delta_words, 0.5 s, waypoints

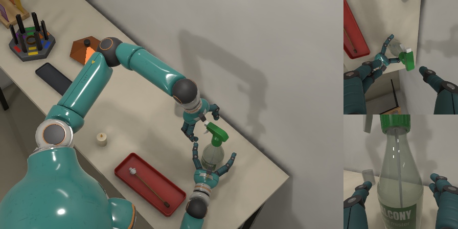R 232 1507 831, 30 0 95, 95 1 -30, 126, tips 0 -72 146, 12 71 147, -12 71 147. L 173 1297 809, 34 93 9, 75 -33 57, 80, tips 0 49 146, 12 -48 146, -12 -48 147. Base. Camera 1607, 4 84 55, 100 -5 0

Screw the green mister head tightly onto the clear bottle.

R left 25 up 21 near 85 tipaway 0 close 1t500501500i500500500m500500500 L left 50 down 5 near 14 tipaway 4 tipright 17 open 1t500500500i500500500m500500500 B500500500
